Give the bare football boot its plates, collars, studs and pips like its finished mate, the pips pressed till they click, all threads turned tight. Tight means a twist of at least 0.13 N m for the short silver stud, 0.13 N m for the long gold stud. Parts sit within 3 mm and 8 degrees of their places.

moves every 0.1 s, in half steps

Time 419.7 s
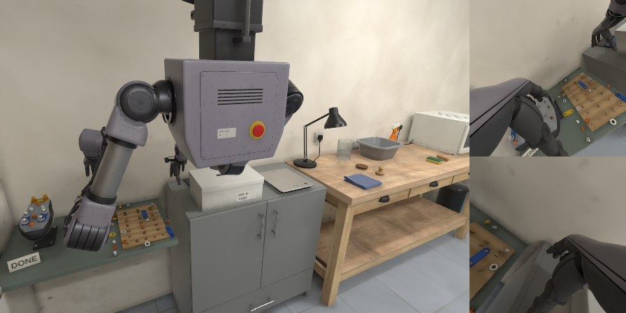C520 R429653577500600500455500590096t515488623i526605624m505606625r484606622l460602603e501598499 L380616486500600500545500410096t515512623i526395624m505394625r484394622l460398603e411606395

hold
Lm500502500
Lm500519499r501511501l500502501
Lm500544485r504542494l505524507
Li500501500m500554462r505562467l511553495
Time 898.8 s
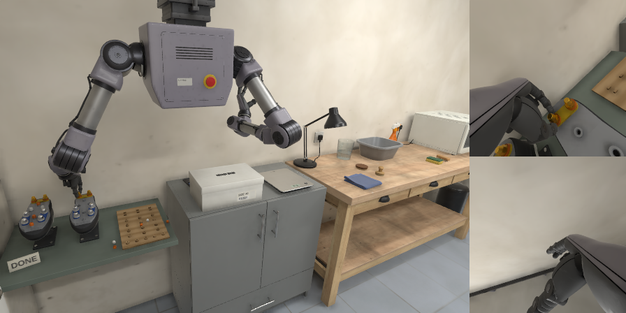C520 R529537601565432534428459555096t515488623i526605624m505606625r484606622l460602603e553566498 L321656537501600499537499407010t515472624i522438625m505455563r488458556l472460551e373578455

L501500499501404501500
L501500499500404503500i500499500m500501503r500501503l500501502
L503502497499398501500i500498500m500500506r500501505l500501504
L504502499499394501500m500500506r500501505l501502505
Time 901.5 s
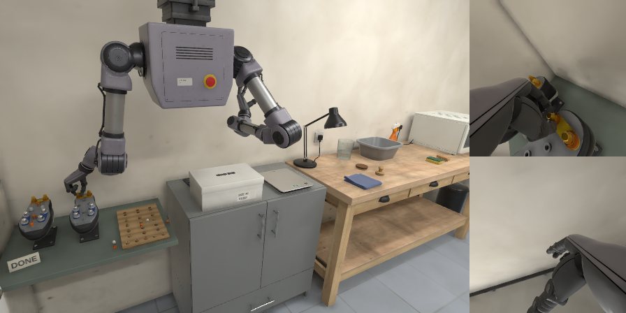C520 R529537601565432534428459555096t515488623i526605624m505606625r484606622l460602603e553566498 L322656535500600500599500514005t515468624i522439625m505456574r489460566l473463560e395589476

L499500501500554500500i499504500
L499500499500570500500t501489497i499509497m500500499r500500499l500500499
L497500500501574499500t502477492i499519491m500500497r500500497l500500497
L499500501501576499500t503469488i498528485
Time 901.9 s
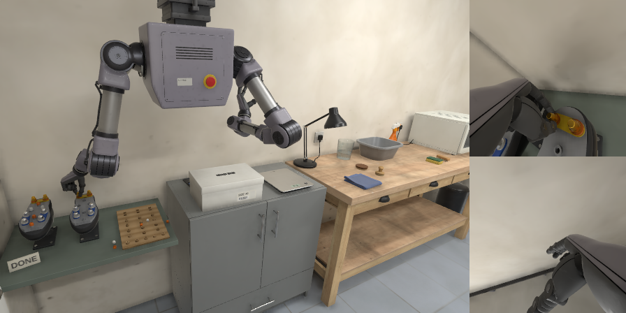C520 R529537601565432534427459555096t515488623i526605624m505606625r484606622l460602603e553566498 L321656535500600499596499471004t515467624i522441625m505456573r489460565l473463558e392587465

L499498501500578500500m500500497r500500497l500500497
L499498501501576501500m500500497r500500497l500500498
L499500501503572500500m500500497l500500498
L499498501501546499500t506472488m500500497r500500497l500500498
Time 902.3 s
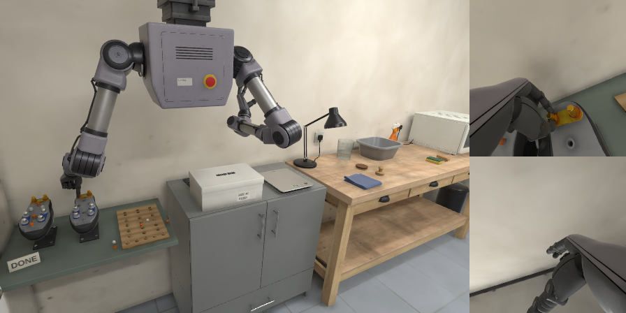C520 R529537601565432534427459555096t515488623i526605624m505606625r484606622l460602603e553566498 L321656536500600500563500422002t514466624i521441625m505456568r489460561l473463555e384583456

hold
Lm500500497r500499497l500499498
hold
Lm500500497r500499498l500499498
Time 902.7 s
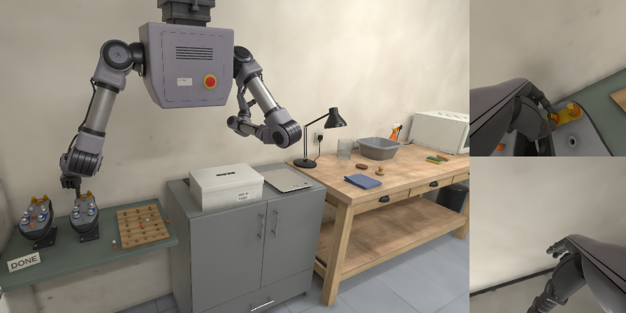C520 R529537601565432534427459555096t515488623i526605624m505606625r484606622l460602603e553566498 L321656536500600500561500421003t515466624i521441625m505456565r488459557l473462552e382582456

hold
hold
Lm500499499r500498499l500499499
hold
L501498501500502500500
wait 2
L500498503500524500500
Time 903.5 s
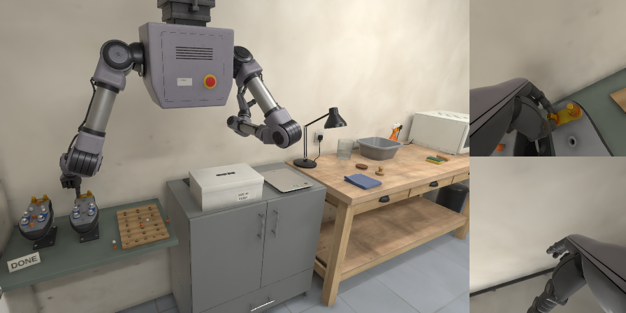C520 R529537601565432534428459555096t515488623i526605624m505606625r484606622l460602603e553566498 L321656536500600500561500421003t515466624i521441625m505455563r488457556l472461551e382582456

L500498503500544500500
L500498503501534501500
L501498501501514499500
hold
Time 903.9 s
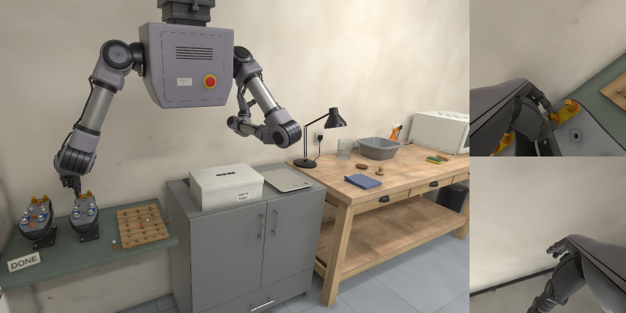C520 R529537601565432534427459555096t515488623i526605624m505606625r484606622l460602603e553566498 L321656536500600500543500410003t515466624i522441625m505455563r488457556l472461551e377580454

hold
L503500503500524500500
L501500504500542500500
L500498503500534500500
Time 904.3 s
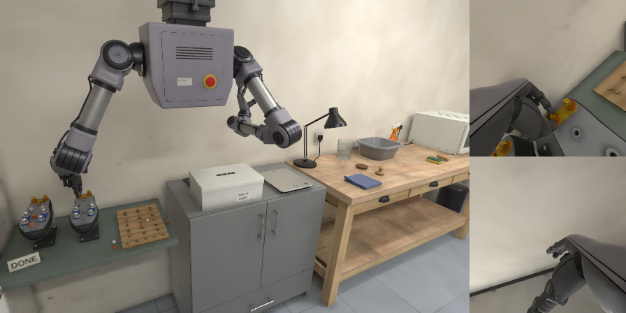C520 R529537601565432534428459555096t515488623i526605624m505606625r484606622l460602603e553566498 L321656536500600500532500405004t515467624i521441625m505455563r488457556l472461551e374578454

Lt505470487i498525487l500499500
hold
hold
Lt503484495i499513495
Lt500501500i500501500l500501500
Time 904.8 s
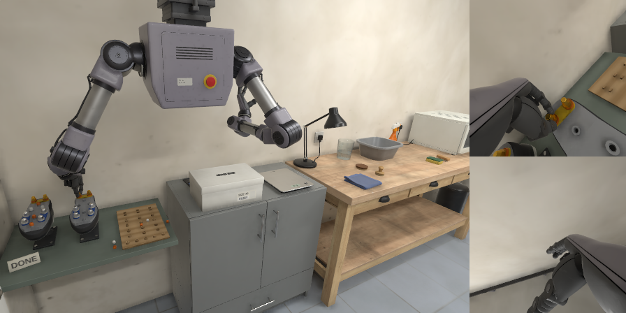C520 R529537601565432534427459555096t515488623i526605624m505606625r484606622l460602603e553566498 L322656536500600500523500403003t515467624i521443624m505455563r488457556l472460551e372577454

L494498500i500499500
hold
Lt500499499i500499499
hold
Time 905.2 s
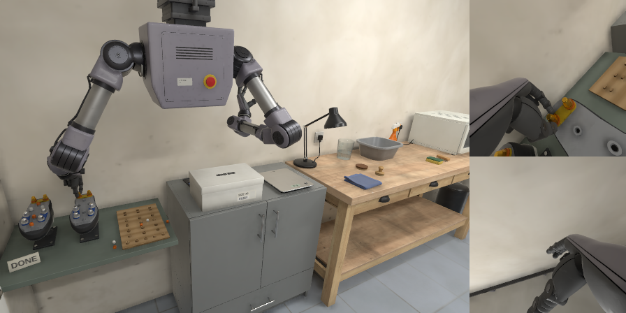C520 R529537601565432534428459555096t515488623i526605624m505606625r484606622l460602603e553566498 L321656536500600500523500403007t515470624i522440624m505455563r488457556l472461551e372577454

Lt500502500i500497500
Lt500503500i500497500
L500496500i500497500
L500490500m500501504r500501503l500501503
